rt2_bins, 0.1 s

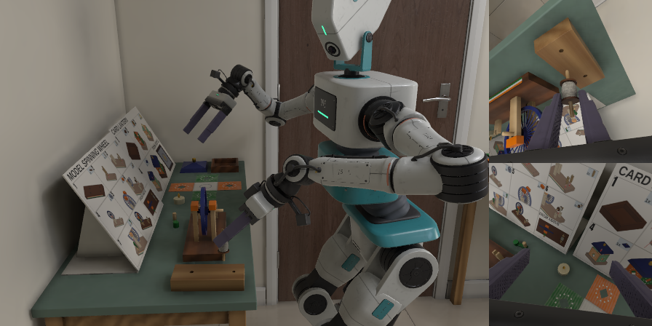R 514 -254 994, 67 24 -71, 34 -94 0, 128. L 465 276 870, 63 -30 -71, 53 84 11, 26. Base. Camera 524 1203 1354, -11 -94 -31, -99 13 -2

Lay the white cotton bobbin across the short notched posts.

0 128 128 128 128 128 128 0 139 116 139 145 121 112 254 128 128 128
